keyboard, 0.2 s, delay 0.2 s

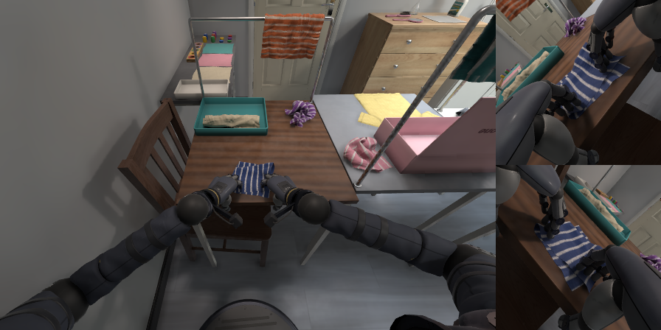R 76 563 362, -12 96 26, -40 -28 87, 71, tips 15 6 125, 21 92 125, 4 92 125, -12 89 122, -28 90 109. L -50 564 359, 12 96 25, -40 28 -87, 70, tips 15 -5 125, 21 -90 126, 4 -90 125, -12 -89 122, -27 -90 109. Base. Head -4 48. Camera 1346, 0 74 67, 100 0 0

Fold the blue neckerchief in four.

R> a1 s3 i2 j1 x11 thumb 0 2 0 index 0 -3 0 middle 0 -2 0 ring 0 -2 0 little 0 -2 -1 L> d1 s3 i2 l1 x4 index 0 5 0 middle 0 4 0 ring 0 3 0 little 0 3 0
